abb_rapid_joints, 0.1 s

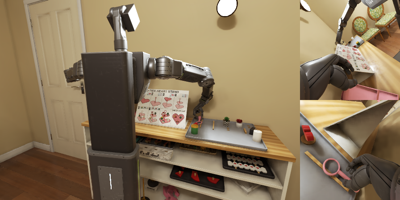R joints 77 52 -116 46 137 -58 -103, 530 -455 51, 0 -26 -97, 20 95 -26, 22, tips 13 22 104, 20 57 105, 5 57 105, -8 34 55, -18 32 50. L joints 75 57 -72 90 124 -75 -68, 502 201 272, 0 -17 -99, 10 98 -17, 20, tips 13 -23 104, 20 -55 105, 6 -55 105, -8 -33 55, -18 -33 50. Torso joints 769. Base. Camera -692 -288 463, 96 19 -22, 19 -98 -2
T_ROB_R: MoveAbsJ [77.2,51.7,-115.9,46.4,137.1,-57.7,-102.8], vmax, fine, tool0;
T_ROB_R: g_MoveTo 22.0;
T_ROB_R: Set_thumb [12.7,22.2,104.3];
T_ROB_R: Set_index [20.3,56.6,104.8];
T_ROB_R: Set_middle [5.1,57.0,104.8];
T_ROB_R: Set_ring [-8.4,33.7,55.4];
T_ROB_R: Set_little [-17.6,32.3,49.6];
T_ROB_L: MoveAbsJ [74.9,56.7,-71.7,89.8,123.9,-74.6,-68.4], vmax, fine, tool0;
T_ROB_L: g_MoveTo 19.8;
T_ROB_L: Set_thumb [12.6,-23.0,104.4];
T_ROB_L: Set_index [19.9,-55.4,105.2];
T_ROB_L: Set_middle [5.5,-55.4,104.7];
T_ROB_L: Set_ring [-8.0,-33.4,55.2];
T_ROB_L: Set_little [-18.1,-32.7,50.0];
Set_torso [769.2];
Set_base [0.0,0.0,0.0];

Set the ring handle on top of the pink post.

T_ROB_R: MoveAbsJ [72.8,49.3,-113.9,41.8,138.6,-56.6,-105.7], vmax, fine, tool0;
T_ROB_R: Set_thumb [12.8,22.2,104.3];
T_ROB_R: Set_index [20.3,56.7,104.8];
T_ROB_R: Set_middle [5.1,57.1,104.8];
T_ROB_R: Set_ring [-8.5,33.8,55.1];
T_ROB_R: Set_little [-18.0,32.4,49.0];
T_ROB_L: g_MoveTo 20.1;
T_ROB_L: Set_thumb [12.6,-22.5,103.9];
T_ROB_L: Set_index [19.7,-56.0,105.2];
T_ROB_L: Set_little [-17.7,-32.6,49.7];
Set_base [0.0,-0.1,0.0];
